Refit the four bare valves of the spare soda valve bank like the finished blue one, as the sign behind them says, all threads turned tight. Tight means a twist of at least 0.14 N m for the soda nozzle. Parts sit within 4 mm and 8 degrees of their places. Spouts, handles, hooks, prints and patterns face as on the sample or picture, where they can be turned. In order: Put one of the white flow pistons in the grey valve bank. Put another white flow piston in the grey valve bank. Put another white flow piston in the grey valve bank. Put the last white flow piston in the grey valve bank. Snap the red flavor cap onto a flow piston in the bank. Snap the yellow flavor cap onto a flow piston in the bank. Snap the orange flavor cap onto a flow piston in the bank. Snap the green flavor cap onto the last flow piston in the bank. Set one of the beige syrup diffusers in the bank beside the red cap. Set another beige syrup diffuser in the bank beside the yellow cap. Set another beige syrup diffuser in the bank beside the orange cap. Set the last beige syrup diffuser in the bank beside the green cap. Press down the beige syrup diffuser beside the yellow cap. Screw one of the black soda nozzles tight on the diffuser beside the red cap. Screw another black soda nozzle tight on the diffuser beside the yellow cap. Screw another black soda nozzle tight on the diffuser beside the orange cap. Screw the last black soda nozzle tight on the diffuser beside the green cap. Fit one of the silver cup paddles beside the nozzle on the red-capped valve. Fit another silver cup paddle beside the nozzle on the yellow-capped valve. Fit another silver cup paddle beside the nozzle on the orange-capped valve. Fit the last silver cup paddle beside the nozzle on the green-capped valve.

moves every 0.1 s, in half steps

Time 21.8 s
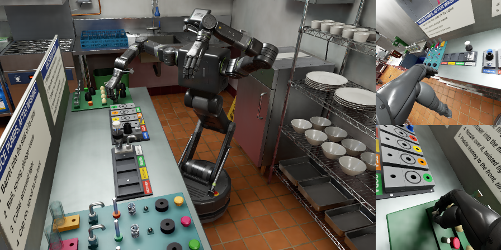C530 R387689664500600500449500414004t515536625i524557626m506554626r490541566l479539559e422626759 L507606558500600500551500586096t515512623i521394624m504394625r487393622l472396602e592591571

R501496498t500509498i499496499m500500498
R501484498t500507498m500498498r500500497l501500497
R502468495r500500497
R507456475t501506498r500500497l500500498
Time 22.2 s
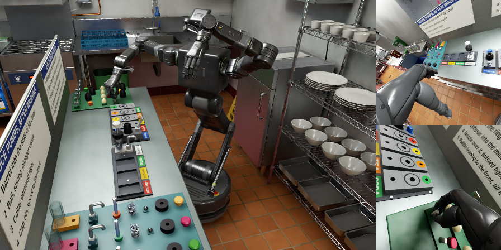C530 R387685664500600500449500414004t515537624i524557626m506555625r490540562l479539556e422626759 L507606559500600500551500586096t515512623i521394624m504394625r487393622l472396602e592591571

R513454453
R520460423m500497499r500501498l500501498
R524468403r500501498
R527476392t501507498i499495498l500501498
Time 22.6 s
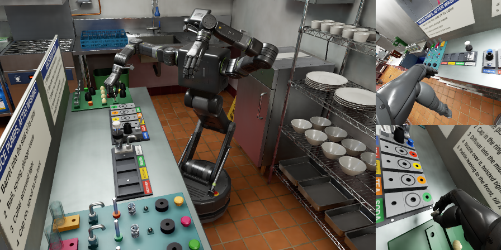C530 R392678647500600500449500414004t515537624i524557626m506555625r490541559l479540554e413628749 L507606559500600500551500586096t515512623i521394624m504394625r487393622l472396602e592591571

R528482390r499501498
R528486390l500501499
R528488390e447502386
R531490389t502508498r500501499
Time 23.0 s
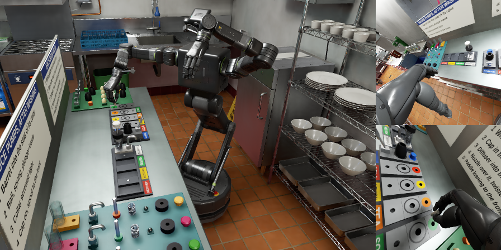C530 R397675624501600500449500414003t515537624i524557625m506555625r490542558l478541552e400630727 L507606558500600500551500586096t515512623i521394624m504394625r487393622l472396602e592590571

R529490388
R530496391m499496498l500500499
R530496391499500502500t501508497r500500499
R529500392i499494498
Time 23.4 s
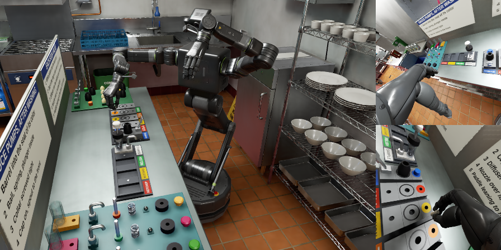C530 R402674603501600500449500414003t515538624i524557625m506554625r490543557l478541552e394630701 L507607558500600500551500586096t515512623i521394624m504394625r487393622l472396602e592590571

R529502392
R527504398e511500393
R525508412e516498413
R517516439
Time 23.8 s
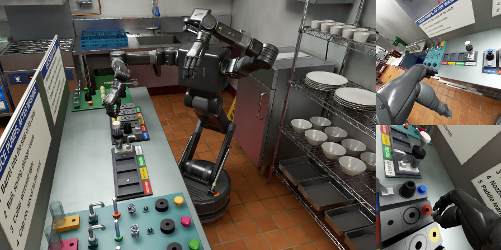C530 R408676580500600500449501414002t515538624i524557625m506554625r490542557l478541551e396630679 L507607558500600500551500586096t515512623i521394624m504394625r487393622l472396602e592590571

R511522466
R505520489
hold
hold
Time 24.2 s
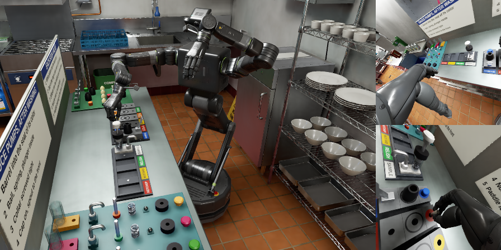C530 R409680577500600500449500414002t515538624i524557625m506554625r490542557l478541551e398632675 L507607558500600500551500586096t515512623i521394624m504394625r487393622l472396602e592590571

hold
Rm501498499r500501499
hold
R501496503
R500496504
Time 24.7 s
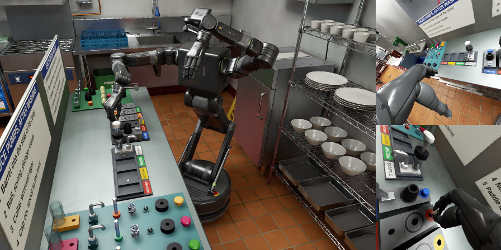C530 R409680577500600500449500414003t515538624i524557625m507554625r490543556l478541551e398632675 L507607558500600500551500586096t515512623i521394624m504394625r487393622l472396602e592590571

hold
hold
hold
R501504503495500502500
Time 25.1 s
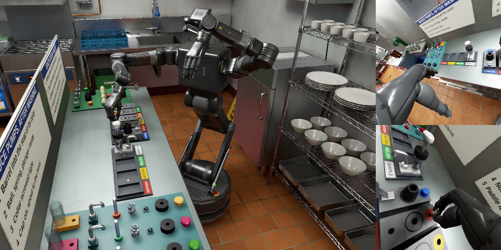C530 R409679577500600499449499414003t515538624i524557625m507554625r490543556l478541551e397632675 L507607558500600500551500586096t515512623i521394624m504394625r487393622l472396602e592590571

R503510503491500505500
R502514505
R501514503
R502522501
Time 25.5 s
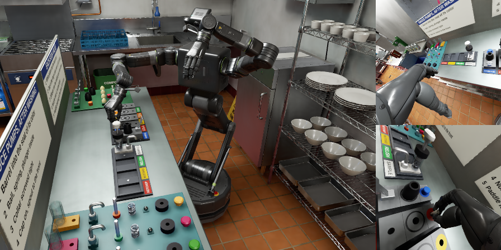C530 R409683578498600496449496414003t515538624i524557625m507554625r490543556l478541551e397634677 L507607558500600500551500586096t515512623i521394624m504394625r487393622l472396602e592590571

R502528501
R501518503
R501504503
hold
hold
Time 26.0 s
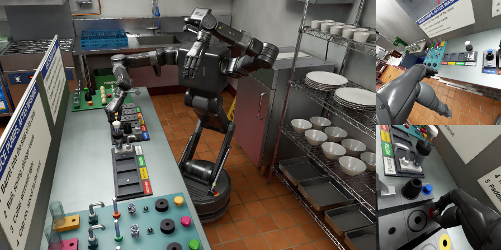C530 R409686578498600496449495414003t515538624i524557625m507554625r490543556l478541551e397636677 L507607558500600500551500586096t515512623i521394624m504394625r487393622l472396602e592590571

Rt501504499i499497499m500499500
Rt500501500i500500501m500499500
Rt500499500i500501500m500501500
Rt500498500i500501499m500502499
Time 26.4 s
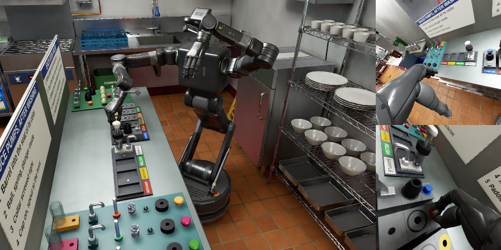C530 R409686578498600496449495414004t515538624i524559626m507555625r490543556l478541551e397636677 L507607558500600500551500586096t515512623i521394624m504394625r487393622l472396602e592590571

Rt500497500i500502499m500502499
Rt500496500i500503500m500503500
Rt500493501i499504500m500507501r500498503l500499501
Rt499491501r500497504l501498505
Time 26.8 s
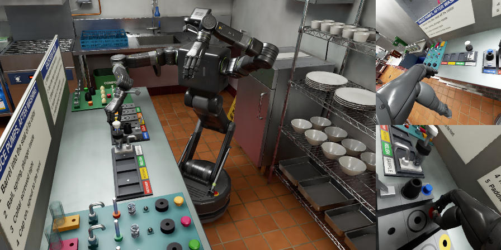C530 R409686578498600496449496414011t516535623i524563625m507561625r490542558l478541552e397636677 L507607558500600500551500586096t515512623i521394624m504394625r487393622l472396602e592590571

Rt499491501i500501500m500503500r500498507l500499504
Rt499492501l500499502
R501492503t500493501i500499500r500500504l500500502
R501476507
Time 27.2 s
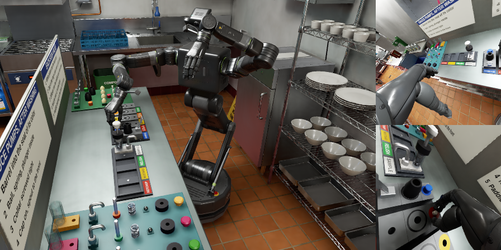C530 R409685578498600496449496414020t515527624i524563625m507563625r490540564l478539556e397635677 L507607558500600500551500586096t515512623i521394624m504394625r487393622l472396602e592590571

R496464524t500496501i500502500m500503500r500500502l501500502
R489466554t500501500r500500502l501500502
R481476581i500502500
R474482600t500503500l500500502
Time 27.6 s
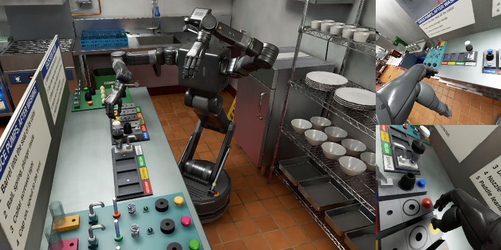C530 R406679590498600496449495414023t515527625i524565626m507565625r490540566l479539558e395633687 L507607558500600500551500586096t515512623i521394624m504394625r487393622l472396602e592590571

R473488608501500498500t500502500
R472490610
R474492611503498499500
R473494613
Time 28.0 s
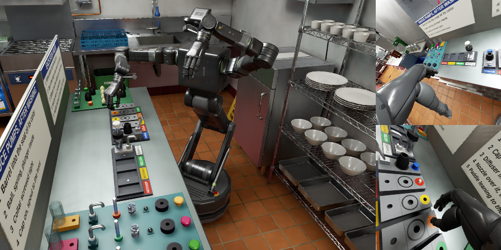C530 R399678613498600496450496414022t515528625i524565625m507565625r490540566l478539560e396631711 L507607558500600500551500586096t515512623i521394624m504394625r487393622l472396602e592590571

R474496611503500499500
R472496610
R472496610503500499500
R474498611e556490605
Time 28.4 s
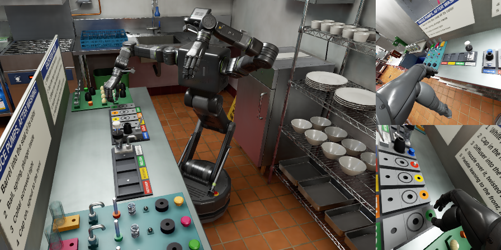C530 R393678637499600498450497414022t515528625i524565625m507565625r490540566l478539560e404628736 L507607558500600500551500586096t515512623i521394624m504394625r487393622l472396602e592590571

R474498611503500499500e564496600
R474500609e571498594
R473500608501500498500
R473504608
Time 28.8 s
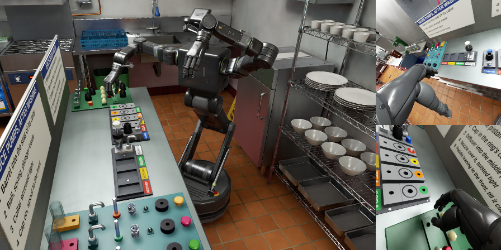C530 R387678661499600498450498414022t515528625i524565625m507565625r490540566l478539560e419627756 L507606559500600500551500586096t515512623i521394624m504394625r487393622l472396602e592590571

R472506604503500499500
R477508595503500499500
R480512577e550502534
R486518551e534506522
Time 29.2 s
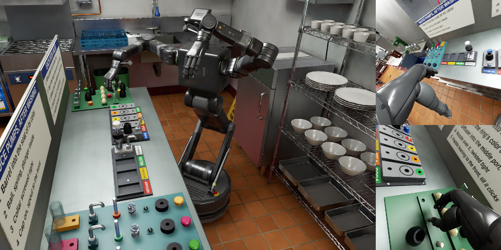C530 R382680679500600499449499414022t515528625i524565625m507565625r490540566l478539560e433626767 L507606559500600500551500586096t515512623i521394624m504394625r487393622l472396602e592590571

R493518525
R499510508503500499500
hold
hold
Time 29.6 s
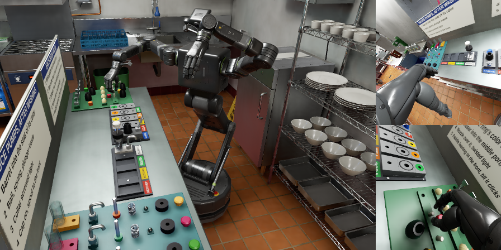C530 R382683682500600500449500414022t515528625i524565625m507565625r490540566l478539560e435626768 L507606559500600500551500586096t515512623i521394624m504394625r487393622l472396602e592590571

hold
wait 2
R501498494
hold
hold
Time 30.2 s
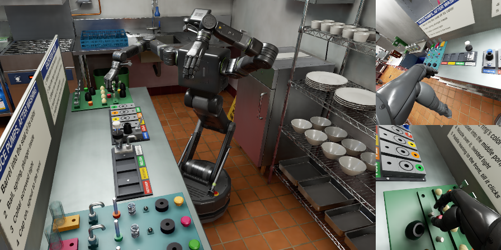C530 R382683681500600500449500414022t515528625i524565625m507565625r490540566l478539560e434626768 L507606559500600500551500586096t515512623i521394624m504394625r487393622l472396602e592590571

hold
R501514498
R501530498
R501534498
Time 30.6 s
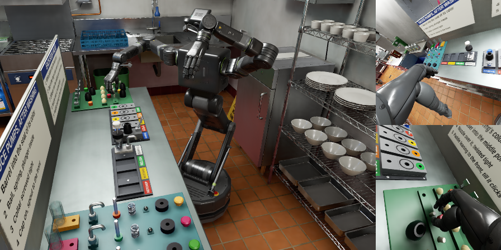C530 R382685681500600500449500414022t515528625i524565625m507565625r490540566l478539560e434626768 L507606559500600500551500586096t515512623i521394624m504394625r487393622l472396602e592590571

R501526498
hold
R501502498
hold
Rt500506500i500495500m500495500
